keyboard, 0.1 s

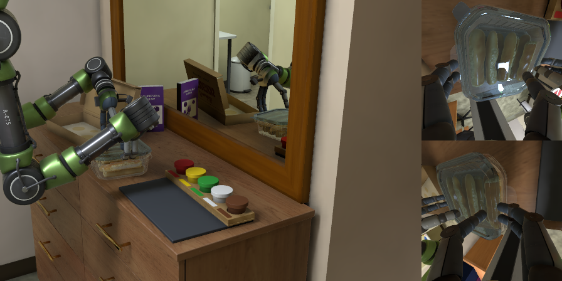R -247 594 1556, -20 88 44, 37 48 -79, 18, tips 0 -18 146, 12 18 147, -12 18 147. L -305 593 1678, 15 93 -34, 39 -37 -84, 112, tips 0 65 146, 12 -64 146, -12 -64 146. Base. Camera 1588, 1 34 94, 100 -2 0

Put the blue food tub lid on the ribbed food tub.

R> d2 s3 x15 L> d1 s2 x14
